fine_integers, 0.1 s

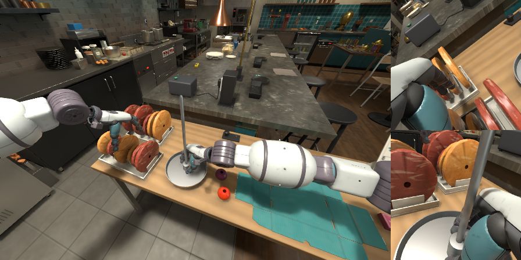R 606 93 52, -12 38 -92, 89 46 7, 40, tips 21 28 153, 30 88 155, 5 88 154. L 641 360 182, 1 0 -100, -94 35 -1, 119, tips 21 14 152, 30 -130 153, 6 -130 155. Base. Head 6 41. Camera 221 8 624, 75 8 -66, 10 -99 0
60598,9270,5217,-14409,-24124,-3882,3967,2140,2795,15296,3018,8778,15478,526,8826,15442,64078,36017,18243,-17859,25782,-105,11900,2123,1362,15187,2970,-13026,15333,581,-12978,15451,0,0,0,1012,7204

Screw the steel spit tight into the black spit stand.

60606,9237,5431,-11083,-25351,-3378,4000,2127,2809,15295,3016,8833,15415,525,8850,15401,64075,36077,18243,-17862,25787,-107,11900,2131,1375,15209,2961,-13028,15359,587,-13002,15448,-5,16,-2,1031,7199
